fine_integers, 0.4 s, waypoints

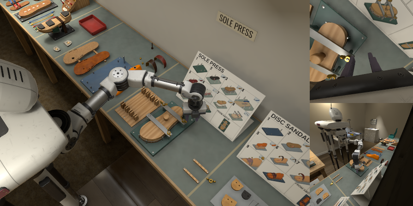R 803 -230 938, 0 1 -100, 78 -63 0, 40. Base. Camera 193 -641 2043, 39 45 -80, 74 -67 -1
80291,-23033,93824,-28306,-13451,-129,3981,0,0,0

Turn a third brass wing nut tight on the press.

77651,-20616,93753,-26272,-17277,-104,3981,-4,-11,-6
